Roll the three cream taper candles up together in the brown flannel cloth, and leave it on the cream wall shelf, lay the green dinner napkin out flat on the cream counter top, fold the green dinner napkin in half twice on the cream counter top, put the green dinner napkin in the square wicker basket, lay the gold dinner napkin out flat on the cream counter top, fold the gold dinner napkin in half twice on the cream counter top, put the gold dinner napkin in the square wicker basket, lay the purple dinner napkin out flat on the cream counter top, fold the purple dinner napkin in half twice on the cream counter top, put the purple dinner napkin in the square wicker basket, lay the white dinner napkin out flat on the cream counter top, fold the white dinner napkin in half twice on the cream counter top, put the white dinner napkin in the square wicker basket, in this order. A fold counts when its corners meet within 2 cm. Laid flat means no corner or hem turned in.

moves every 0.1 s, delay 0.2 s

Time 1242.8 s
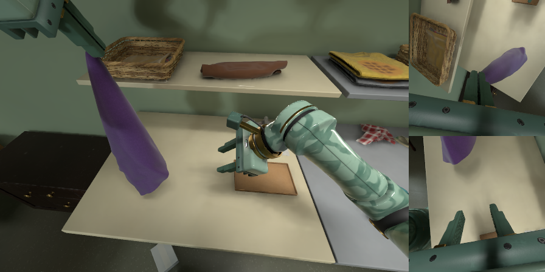C546 R508593315446579528511474596046e593588275 L453527322506585553499553415002e386514291 E506546

hold
hold
R501500500
hold
hold
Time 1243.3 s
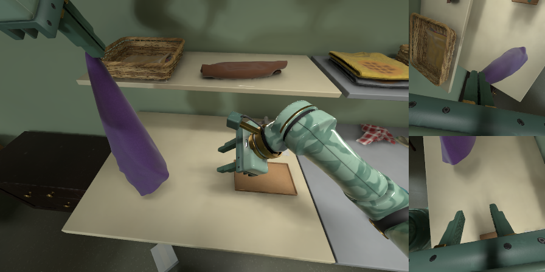C546 R508593315446579528511474596046e593588275 L453527322506585553499553415002e386514291 E506546

hold
hold
hold
hold
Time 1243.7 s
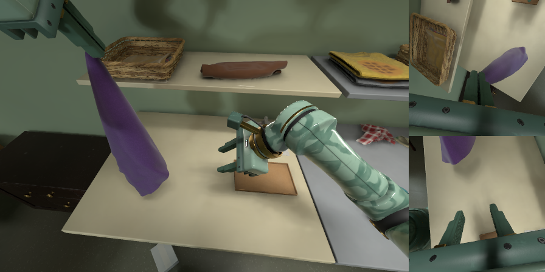C546 R508593315446579528511474596046e593588275 L453527322506585553499553415002e386514291 E506546

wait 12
L500499500500497498500
L500499500500493496500
L500500500500491494500
L500500500499491493500
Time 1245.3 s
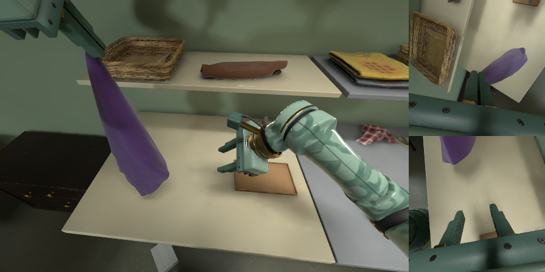C546 R508593315446579528511474596046e593588275 L453527322506585553503553415002e386514291 E506546

L500500500499490493500
L500499500500489492500
L500499500500488492500
L500499500500487491500
